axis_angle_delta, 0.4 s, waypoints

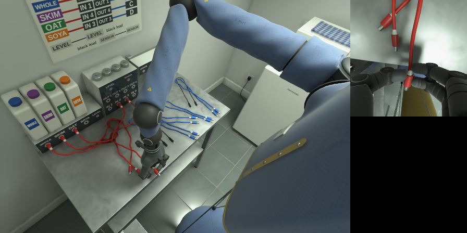R 473 93 52, -8 1 -100, -5 -100 -1, 7, tips 0 -15 158, 15 14 160, -15 15 161. Base. Camera 244 391 898, 31 -55 -77, -80 -59 10

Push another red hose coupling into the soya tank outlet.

position: 0.4 0.1 1.5; rotation: 0.06 0.89 -0.45 4.5; gripper: 0.0; thumb: 0.0 1.2 -0.7; index: 0.0 -1.0 -0.5; middle: 0.0 -1.2 -0.6
base: 0.0 0.0 0.0
